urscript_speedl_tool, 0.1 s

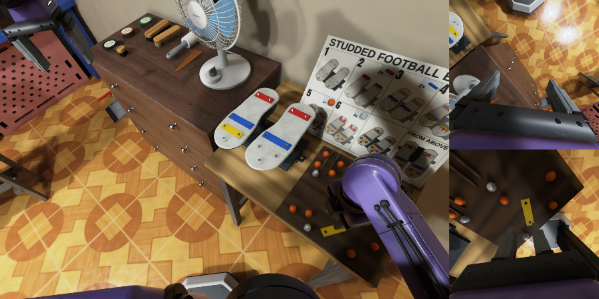R 202 592 175, -1 100 0, 19 0 -98, 33. L -383 264 441, 0 100 0, -100 0 -10, 94. Base. Camera 681, -10 83 55, 99 13 0

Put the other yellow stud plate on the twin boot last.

speedl(in_tool([0.012, 0.019, 0.043, 0.00, 0.00, 0.00]), a=5) # right
rq_move(166) # right
speedl(in_tool([0.000, 0.000, 0.000, 0.00, 0.00, 0.00]), a=5) # left
rq_move(0) # left
set_base([0.000, 0.000, 0.00])
